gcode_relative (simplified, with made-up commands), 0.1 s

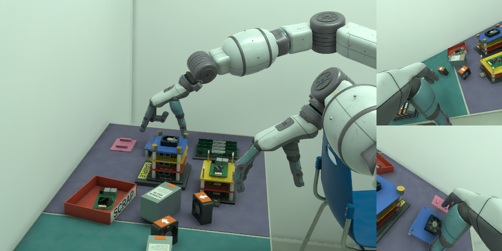R 827 -618 78, 0 0 -100, 96 -26 0, 86, tips 22 -14 152, 22 130 153, 9 54 93. L 641 -50 179, 0 0 -100, -100 0 0, 119, tips 22 14 152, 30 -130 154, 6 -130 154. Camera 1000 915 695, -15 -92 -36, -99 15 5

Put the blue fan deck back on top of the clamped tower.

T1 G91 G1 X1.0 Y0.1 Z-7.1 A0.0 B0.0 C0.0 S86.2
